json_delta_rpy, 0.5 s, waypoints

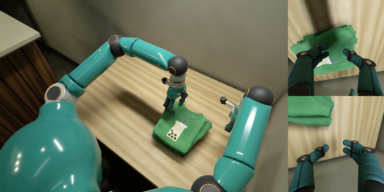R 693 -155 955, 20 17 -97, 88 41 25, 36, tips 0 -27 146, 12 26 147, -12 26 146. L 547 20 926, 6 -9 -99, 98 20 4, 36, tips 0 27 145, 12 -26 147, -12 -26 147. Base. Camera 229 -334 1578, 26 57 -78, 90 -43 -2

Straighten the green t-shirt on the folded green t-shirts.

{"right": {"position": {"x": -0.5, "y": 0.9, "z": 0.3}, "grip": 0.28, "thumb": {"thumb_x": 0.0, "thumb_y": -0.1, "thumb_z": 0.0}, "index": {"index_x": 0.0, "index_y": 0.5, "index_z": -0.1}, "middle": {"middle_x": 0.0, "middle_y": 0.5, "middle_z": -0.1}}, "left": {"position": {"x": -0.7, "y": 0.1, "z": -0.1}, "rotation": {"roll": -0.3, "pitch": 0.2, "yaw": 0.0}, "thumb": {"thumb_x": 0.0, "thumb_y": 0.1, "thumb_z": 0.0}, "index": {"index_x": 0.0, "index_y": -0.1, "index_z": -0.1}, "middle": {"middle_x": 0.0, "middle_y": -0.1, "middle_z": -0.1}}, "base": {"forward": 8.2, "left": -8.2, "turn_left": -1.0}}
